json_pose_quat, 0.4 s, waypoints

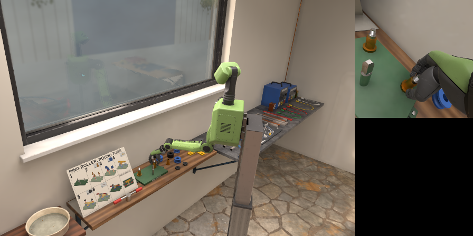R 550 -244 54, 2 -1 -100, 98 -22 2, 31, tips 16 25 124, 23 71 125, 6 70 125, -10 41 60. Base. Camera 9 1526 1243, 19 -90 -40, -97 -23 5
{"arm": {"position": [0.550, -0.244, 0.054], "rotation": [0.009, 0.779, 0.626, 0.008], "gripper": 0.031, "thumb": [0.016, 0.025, 0.124], "index": [0.023, 0.071, 0.125], "middle": [0.006, 0.070, 0.125], "ring": [-0.010, 0.041, 0.060]}, "base": [0.000, 0.000, 0.000]}

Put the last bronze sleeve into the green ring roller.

{"arm": {"position": [0.550, -0.244, 0.062], "rotation": [0.011, 0.780, 0.625, 0.007], "gripper": 0.033, "thumb": [0.015, 0.023, 0.124], "index": [0.024, 0.071, 0.125], "middle": [0.006, 0.071, 0.125], "ring": [-0.010, 0.040, 0.066]}, "base": [0.000, 0.000, -0.001]}
